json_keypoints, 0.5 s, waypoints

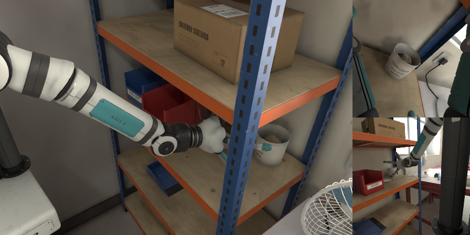R 350 714 452, 37 91 -17, 86 -41 -31, 158, tips 0 -117 127, 113 -37 128, 69 96 129, -69 95 129, -111 -36 130. Camera 685 142 947, -60 55 -57, 67 74 1
{"arm": {"points": [305.3, 604.1, 472.8, 273.3, 749.8, 479.5, 426.4, 677.3, 424.6], "thumb": [0.0, -116.5, 127.4], "index": [112.9, -36.7, 128.4], "middle": [69.4, 95.6, 128.7], "ring": [-69.2, 95.5, 128.8], "little": [-111.1, -36.3, 129.5]}}

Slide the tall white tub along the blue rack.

{"arm": {"points": [325.3, 652.0, 469.1, 293.2, 797.8, 475.8, 446.3, 725.2, 420.9], "thumb": [0.0, -107.4, 135.2], "index": [104.9, -33.4, 133.3], "middle": [64.3, 88.7, 133.4], "ring": [-64.1, 88.6, 133.4], "little": [-102.5, -33.2, 134.1]}}
